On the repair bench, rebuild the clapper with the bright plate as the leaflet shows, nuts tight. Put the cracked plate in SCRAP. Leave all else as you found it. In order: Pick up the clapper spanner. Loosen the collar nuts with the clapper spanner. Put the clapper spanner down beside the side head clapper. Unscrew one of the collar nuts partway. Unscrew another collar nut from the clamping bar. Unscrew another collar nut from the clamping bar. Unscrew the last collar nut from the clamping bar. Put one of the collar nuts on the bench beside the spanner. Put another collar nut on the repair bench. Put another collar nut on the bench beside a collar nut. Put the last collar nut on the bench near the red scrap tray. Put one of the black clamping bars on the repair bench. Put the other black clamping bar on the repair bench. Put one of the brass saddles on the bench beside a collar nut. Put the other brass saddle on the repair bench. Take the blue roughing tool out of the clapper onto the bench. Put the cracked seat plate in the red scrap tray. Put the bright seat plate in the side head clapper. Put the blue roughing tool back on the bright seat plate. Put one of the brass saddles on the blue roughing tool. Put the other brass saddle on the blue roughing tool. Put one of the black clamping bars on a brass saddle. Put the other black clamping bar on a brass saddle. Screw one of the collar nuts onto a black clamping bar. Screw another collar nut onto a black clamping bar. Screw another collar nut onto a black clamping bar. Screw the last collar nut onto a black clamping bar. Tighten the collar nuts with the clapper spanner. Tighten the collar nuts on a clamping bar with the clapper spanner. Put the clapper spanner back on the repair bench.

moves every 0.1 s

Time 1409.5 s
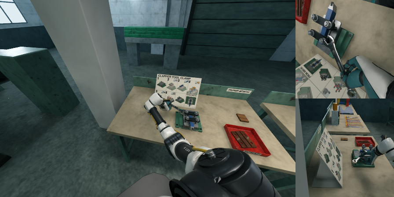C540 R548647401551527582519589459000t522549618i524564625m504558624r490540566l479539560e537622300

R501519500500495498500
R500509499500497499500
hold
hold
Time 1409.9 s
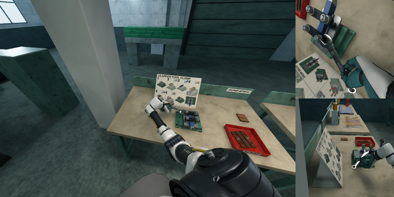C540 R549653402548526584522589460000t521549619i524563625m504561625r490540566l479539560e537623298

R500498499501499501500
hold
hold
hold
R500498499499497500500
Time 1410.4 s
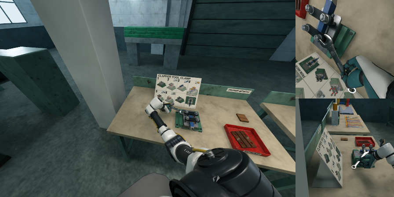C540 R549653402547526584522589460000t521549619i524563625m504561625r490540566l479539560e537624298

R500499499498494501500
R501500498497490501500
R502501498495487501500
R502501498495486501500
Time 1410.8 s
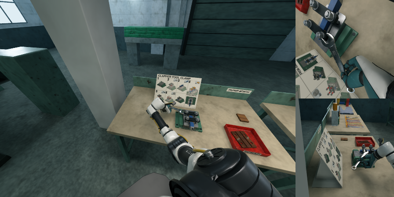C540 R548654402537530588526587459000t520549619i524563625m504561625r490540566l479539560e541625296

R502500499495486502500
R501501498495485502500
R502501499494485502500
R501502499494485502500
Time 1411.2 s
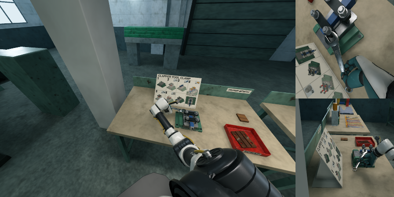C540 R548655402519538591532585458000t520549619i524563625m504561625r490540566l479539560e548625294

R502501499495485501500
R501503499495486501500
R502505499495488501500
R501511499497491501500
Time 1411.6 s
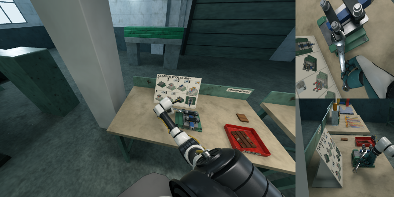C540 R548657402502544590539582458000t519548619i524563625m504561625r490540566l479539560e554624294

R500516499498495501500
R499519498
R499515499
R500511498
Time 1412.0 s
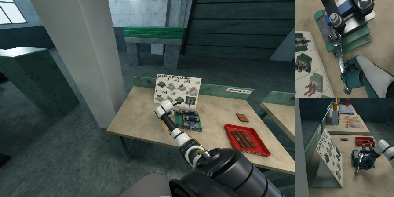C540 R548664402498546589540582459000t520548619i524562625m504559624r490540566l479539560e554625293

R500505499
R499502499
R499499499
hold
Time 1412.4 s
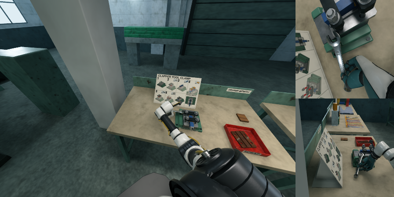C540 R548666402498546589540582459000t520547620i524562625m504560624r490540566l479539560e553625293

hold
Rt499509496i499493498m500493497
Rt500501500i500500501m500499500
Rt500498500i500502500m500502500
Rt500496500i500504500m500504500
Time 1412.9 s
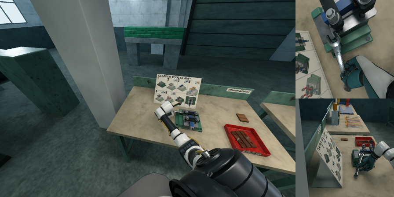C540 R548667402498546589540582459002t520546620i524564626m504561625r490540566l479539560e553625293

Rt498484502i500510499m500510500
Rt497477504i500514500m501516500
Rt497480503i500508500m502516499
Rt498487502i500502500m503507500
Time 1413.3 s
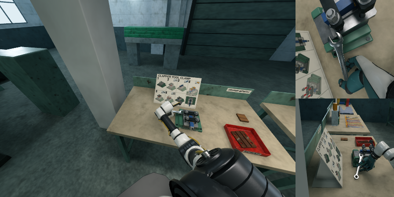C540 R548666402498546589540582459037t517525623i524576625m505578625r490540566l479539560e553625293

Rt498494501m502498501
hold
R500497497t499499500
R500495492t500499500
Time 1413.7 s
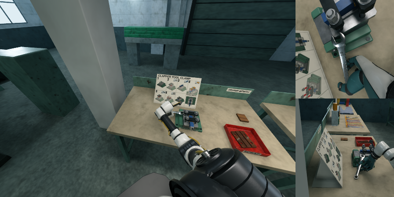C540 R548666402498546589540582459041t515519624i524575625m507576626r490540566l479539560e554625293

R499492486
R499488480
R500488479
R500489482
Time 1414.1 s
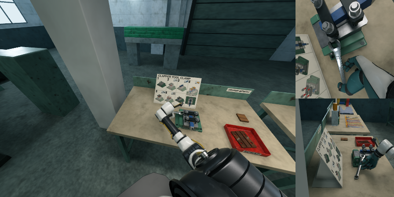C540 R548664396498546589540582459042t515518624i524576625m507576626r490540566l479539560e559626288

R500493488
hold
R499498499
hold
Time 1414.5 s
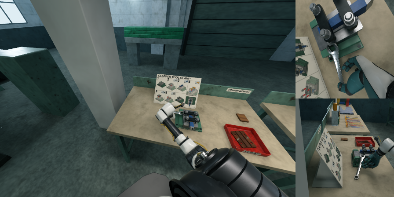C540 R548662393498546589540582459042t515518624i524575625m507576626r490540566l479539560e561627286

hold
hold
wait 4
R497500499502505499500t500510500i500490500m500494500
R495502498505511499500
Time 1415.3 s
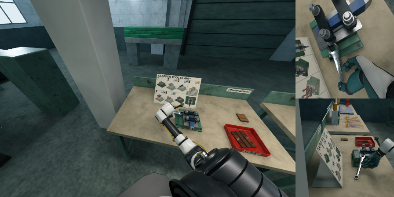C540 R548662393502545589539582458033t515523624i524570626m507573626r490540566l479539560e560627286

R491505496508519498500t500504500i500495500m500494500
R490506495510523498500t500503500i500503500m500494500
R490505496509522498500t500506498i499496499m500496498r500500499l500500499
R493503497507516498500t500502500i500497500m500497500r500500499l501500500
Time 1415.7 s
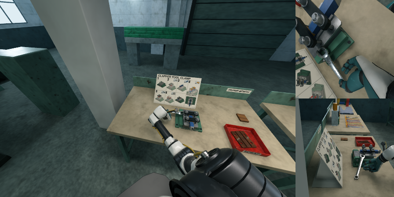C540 R546664391528534590529586459021t515530624i524566625m507566625r490540566l479539559e547630285

R497501498504509499500t500507498i499494499m500496498r500500499l500500499
Rt500497501i500501501m500501501r500500501l500500501
R500499499500501500500t500498501m500501501
Ri500501500
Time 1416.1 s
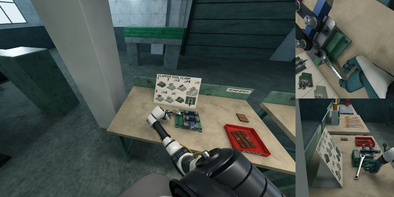C540 R546665391533532589527587459022t515529624i523566626m507566626r490540566l478539560e543630286

hold
hold
R496498499500504500500l500500499
R492498500501510500500
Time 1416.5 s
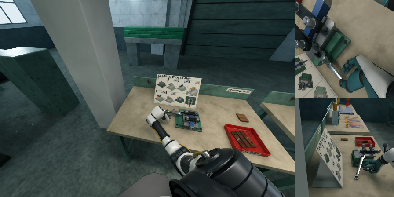C540 R545665391536532588526587458022t515528625i523565625m507566626r490540567l478539560e542630286

R487499502501517500500
R484499502501522500500
R484498502501520500500
R488498501501514500500
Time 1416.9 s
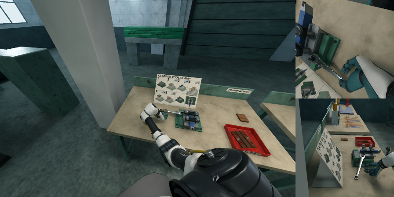C540 R541665392557531576514588454022t515528625i523565625m507566626r490540567l478539559e530626294

R495499500500508500500
R498498499
hold
hold
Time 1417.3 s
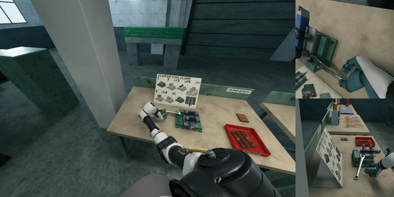C540 R540665392561531573512588453022t515528625i523565625m507566626r490540567l478539559e527624296

hold
R502500502501500500500
R505501505
R509503509502499500500
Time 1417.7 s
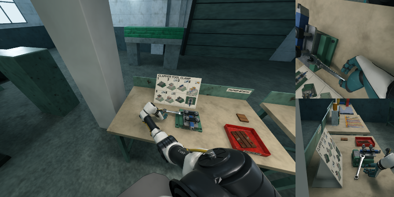C540 R541665393561530573512588454022t515528625i523565625m507566626r490540567l478539559e527623297

R511504511
R511504511
R509502510
R506501507
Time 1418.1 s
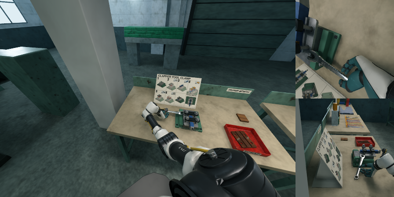C540 R545668398560529574512588455022t515528625i523565625m507566626r490540567l478539559e528621301

R505500505
hold
hold
hold
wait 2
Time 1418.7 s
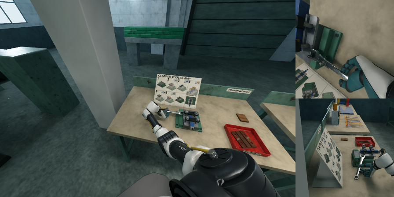C540 R546668399560529574512588455022t515528625i523565625m507566626r490540567l478539559e528620302

Rt502518497i498492499m497491498
Rt504524493i498487496m498488495
Rt504524492i499487495m499488494
Rt504523490i499487495m501488494
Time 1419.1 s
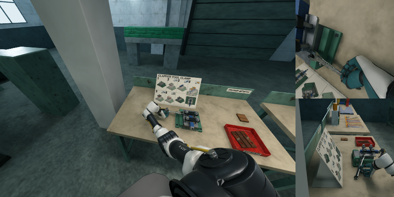C540 R546668399560529574512588455001t517543622i522558623m504558623r490540567l478539559e528620302

Rt504525487i499488495m501488494
Rt504526486
hold
Rt503524486i499487494
